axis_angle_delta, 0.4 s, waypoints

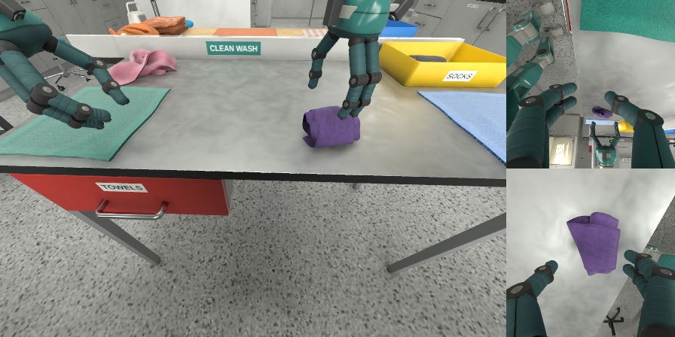R 478 -209 887, 0 -1 -100, -99 -14 0, 98, tips 0 -58 146, 12 57 147, -12 57 147. L 469 162 902, -12 -57 -82, 98 -21 0, 41, tips 0 29 146, 12 -28 147, -12 -28 147. Base. Head -10 48. Camera 186 -14 1036, 66 -12 -74, -17 -98 0

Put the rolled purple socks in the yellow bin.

right position: -1.0 -0.2 -0.3; rotation: 0.19 -0.98 0.00 4.1; gripper: 9.9; thumb: 0.0 -0.1 0.0; index: 0.0 0.1 0.0; middle: 0.0 0.1 0.0
left position: 0.0 0.0 0.0; gripper: 4.1; thumb: 0.0 -0.1 0.0; index: 0.0 0.0 0.0; middle: 0.0 -0.1 -0.1
